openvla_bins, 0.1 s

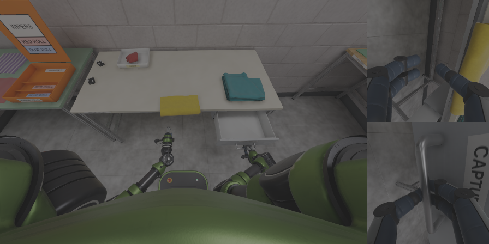R 476 196 939, -2 -41 91, -1 -91 -41, 0, tips 0 -6 142, 12 -1 143, -12 -2 144. L -101 72 889, -1 -38 93, -1 -93 -38, 22, tips 0 20 146, 12 -19 147, -12 -19 147. Base. Head 0 62. Camera 1575, 0 -47 -88

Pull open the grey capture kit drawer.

128 130 127 128 128 128 0 128 128 128 128 128 128 128 128 128 128 128 128 128 128 128 46 128 128 128 128 128 128 128 128 128 128 128 128 128 128
